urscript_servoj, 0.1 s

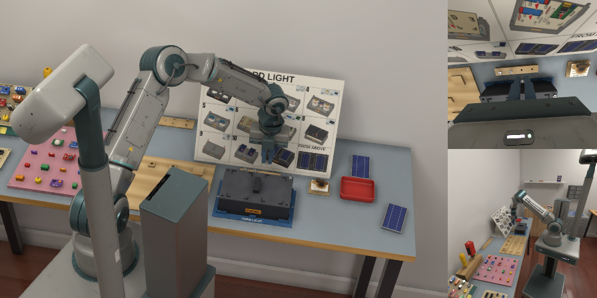R joints 83 53 -41 88 40 54 -65, -128 -545 78, 0 0 -100, -95 -31 0, 8. Torso joints 551. Base. Camera -643 791 1453, 32 -65 -69, -88 -47 3
servoj([1.4519, 0.9213, -0.7074, 1.5394, 0.6915, 0.9450, -1.1272])
rq_move(236)
set_torso([0.551])
set_base([0.000, 0.000, 0.0000])

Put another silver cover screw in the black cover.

servoj([1.4796, 0.8572, -0.7402, 1.6043, 0.6726, 0.9564, -1.1979])
rq_move(255)
set_base([0.000, 0.000, 0.0003])
